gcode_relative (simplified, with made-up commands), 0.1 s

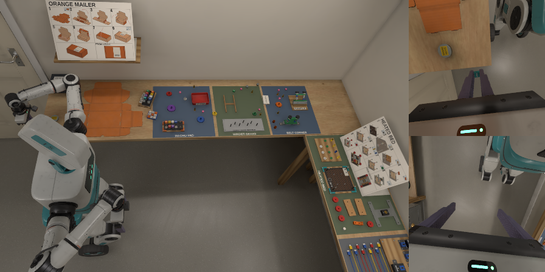R 303 -217 1064, 0 0 -100, 0 100 0, 128. L -269 403 877, 0 0 -100, 3 -100 0, 17. Base. Camera 511 -583 2394, 13 50 -86, 99 -10 10

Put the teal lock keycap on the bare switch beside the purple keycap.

T2 G91 G1 X0.5 Y-0.2 Z-0.3 A0.0 B0.0 C-0.2 S0.0
